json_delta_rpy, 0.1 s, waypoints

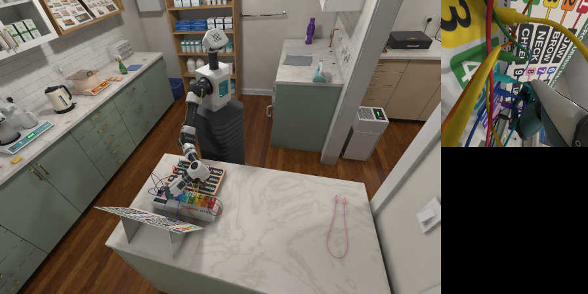R 319 -708 978, -74 -44 -51, 50 -87 1, 0, tips 16 38 106, 19 53 109, 7 45 63, -10 43 56, -22 42 51. Base. Camera 1057 -899 1898, -57 46 -68, 69 72 -9

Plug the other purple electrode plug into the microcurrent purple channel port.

{"arm": {"position": {"x": 7.6, "y": 7.5, "z": -4.2}, "rotation": {"roll": -0.5, "pitch": 1.9, "yaw": 0.0}, "grip": 0.01, "thumb": {"thumb_x": 3.1, "thumb_y": 10.7, "thumb_z": -5.8}, "index": {"index_x": 3.2, "index_y": -12.8, "index_z": -8.8}, "middle": {"middle_x": 0.0, "middle_y": -0.8, "middle_z": 0.8}, "ring": {"ring_x": -0.3, "ring_y": -0.5, "ring_z": 0.6}, "little": {"little_x": 0.5, "little_y": -0.5, "little_z": 0.4}}}
